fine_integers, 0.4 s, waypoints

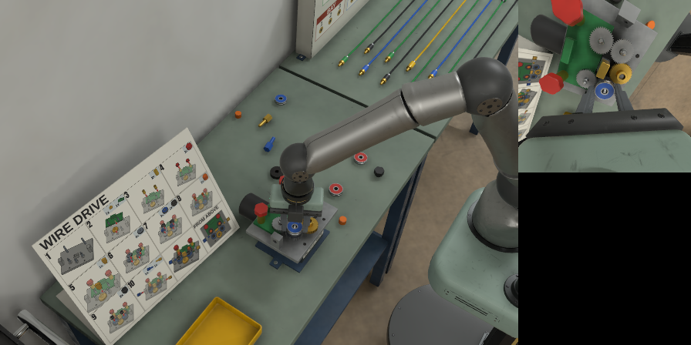R 422 334 126, 0 0 -100, -87 -50 0, 36. Base. Camera 43 991 1249, 37 -51 -78, -82 -58 -1
42185,33413,12624,-27162,15782,-27,3613,0,0,0

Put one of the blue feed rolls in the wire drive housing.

42184,33421,11749,-27154,15781,-31,113,4,22,0
